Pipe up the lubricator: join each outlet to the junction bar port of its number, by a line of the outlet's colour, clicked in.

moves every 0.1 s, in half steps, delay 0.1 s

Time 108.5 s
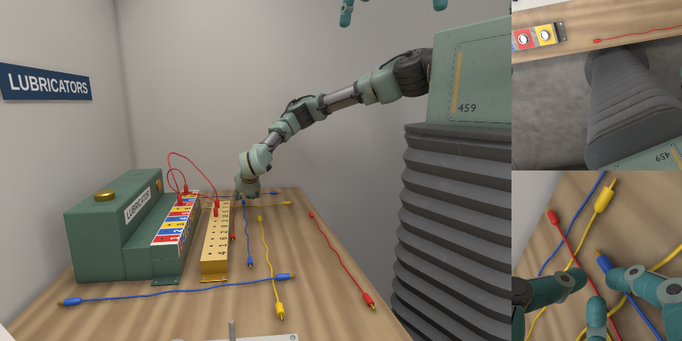C513 R493582509483564575514577437014t500484645i512507644m487507644e548510507 L553464369500600500461500592142t500582647i571459647m429459647e593424314

R499536520t500496502
R499526508
R502514502
hold
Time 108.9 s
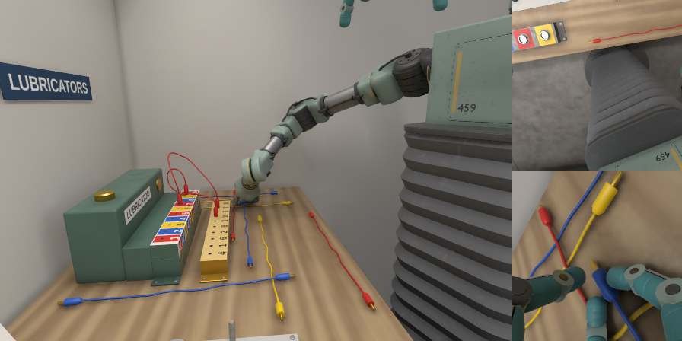C513 R492588513482564575516577438022t500480647i516509647m484509646e549512506 L553464369500600500461500592142t500582647i571459647m429459647e593424314

Ri501502500
Rm499502501
Ri501503501m499503501
Rt500502500i489496500m510496501
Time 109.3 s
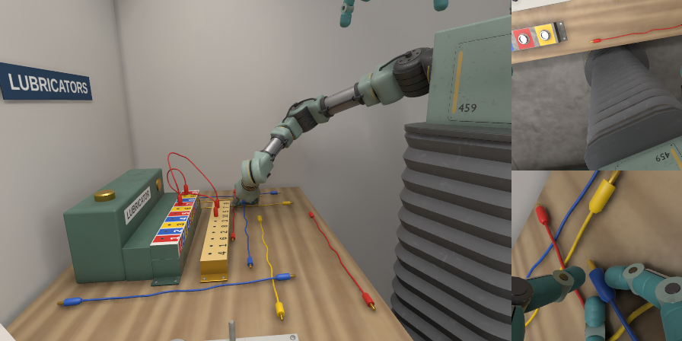C513 R492589513481564574515577438021t500480647i516508646m483508646e549512506 L553464369500600500461500592142t500582647i571459647m429459647e593424314

Ri483492492m517492493
Rt500502500m515493492
Ri487496492m513497493
Ri489501495m512501495
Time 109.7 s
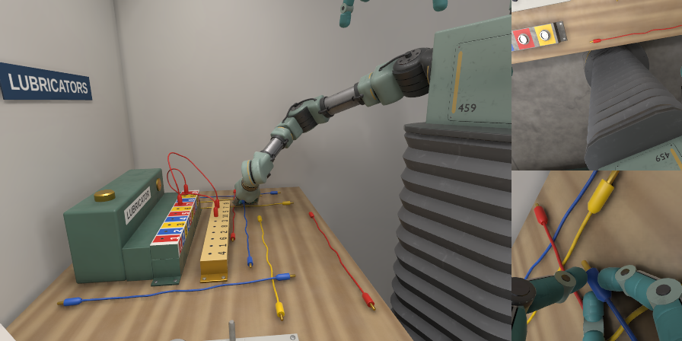C513 R492589513481564574516577438012t500482647i512502645m487503646e549512506 L553464369500600500461500592142t500582647i571459647m429459647e593424314

Rm512501495
Ri490502496m512499494
Rm512497494
Ri490502496
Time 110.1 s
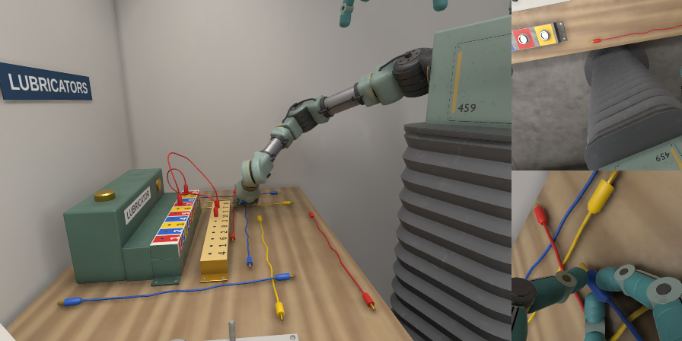C513 R492589513481564574516577438013t500483647i512502644m487505646e549512506 L553464369500600500461500592142t500582647i571459647m429459647e593424314

hold
hold
Ri491502498m507499498
Ri481493487m518491488
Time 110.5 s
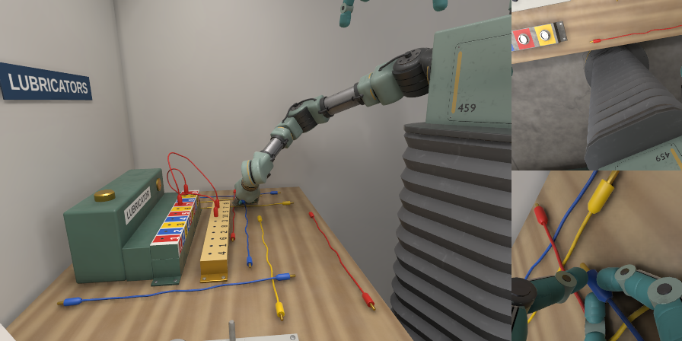C513 R492589513482564574516577438013t500483647i512502644m487505646e549512506 L553464369500600500461500592142t500582647i571459647m429459647e593424314

Rm519491488
Ri482494488
Ri484500492m519495490
Rt500501499
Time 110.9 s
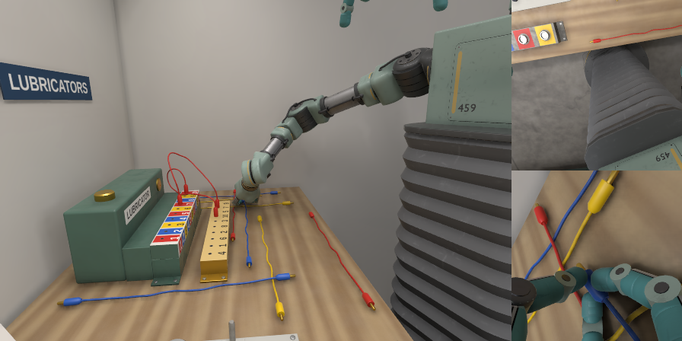C513 R492589513481564574516577438012t500482647i510498642m487503645e549512506 L553464369500600500461500592142t500582647i571459647m429459647e593424314

Rt500502499m518495489
Rt500503498i484501492
hold
hold
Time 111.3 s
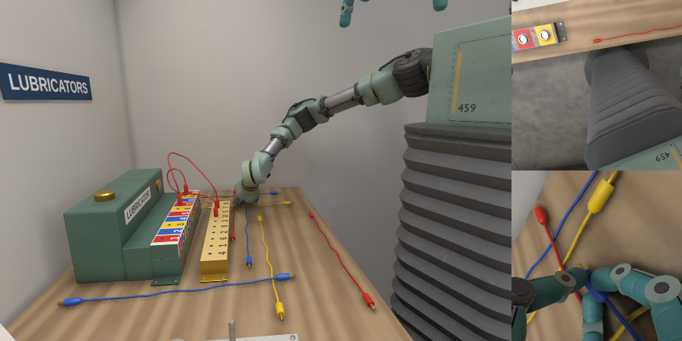C513 R492589513481564574516577438011t500482646i511498642m487503645e549512506 L553464369500600500461500592142t500582647i571459647m429459647e593424314

R502488500
R502478500
R502464500
R504454499
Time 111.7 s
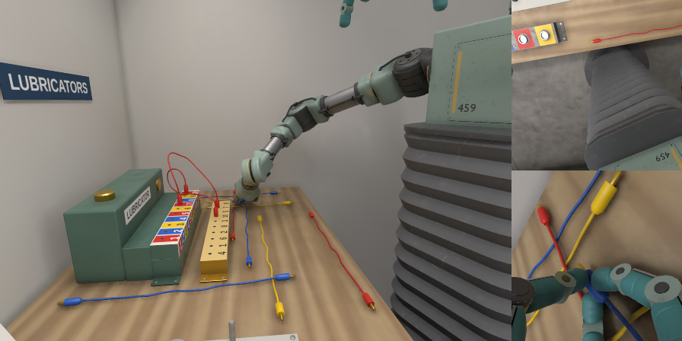C513 R492587513481564574516577438011t500483646i510498642m487503645e549511507 L553464369500600500461500592142t500582647i571459647m429459647e593424314

R504444499
R504444499
R502458498
hold
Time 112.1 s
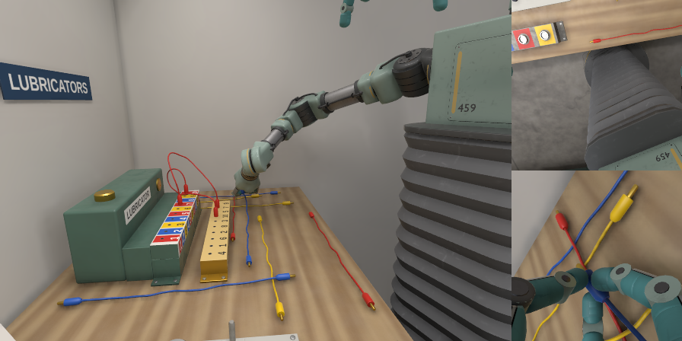C513 R492579513481564574516577438011t500483646i510498642m487503645e550508509 L553464369500600500461500592142t500582647i571459647m429459647e593424314

hold
hold
R505480481
R509464464496502501500
R510450444484510498500
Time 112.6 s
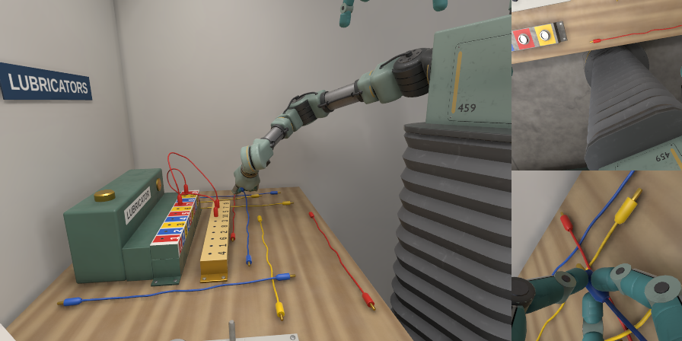C513 R492578512482564574516577438011t500483646i511498642m487503645e550506510 L553464369500600500461500592142t500582647i571459647m429459647e593424314

R511448438471520494500
R510454432458528492500
R510462430450534491500
R510470430449538495500
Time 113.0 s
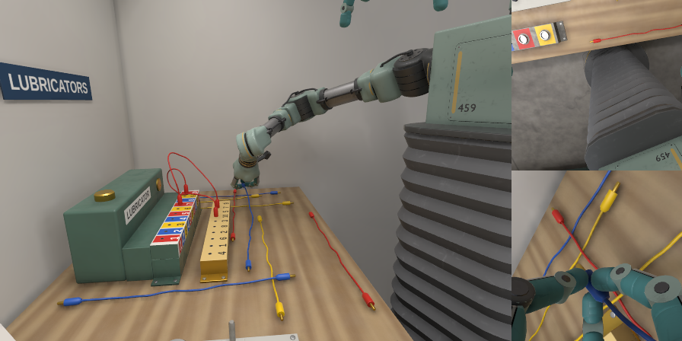C513 R494570501491576564510564424011t500483646i511498642m487503645e548502509 L553464369500600500461500592142t500582647i571459647m429459647e593424314

R512474430447540498500
R514478427450542501500
R514482427452544503500
R513486425456548506500
